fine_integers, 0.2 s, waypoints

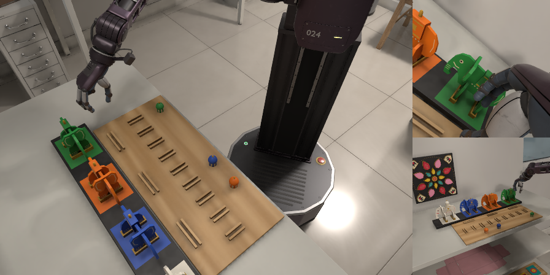R 419 -545 920, 7 5 -100, 84 -54 3, 38, tips 13 14 104, 20 65 105, 6 64 105, -8 34 55, -18 32 49. Base. Camera 909 -85 1536, -59 -19 -79, -29 96 -1
41876,-54468,91997,-27437,-15012,-1355,3835,1313,1361,10401,1988,6463,10538,560,6449,10547,-807,3403,5517,-1764,3207,4896,0,0,0

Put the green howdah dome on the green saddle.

37708,-51128,90129,-27024,-15699,-923,3850,1308,1333,10422,1993,6532,10571,556,6433,10507,-834,3395,5500,-1751,3206,4939,5,-1,-1
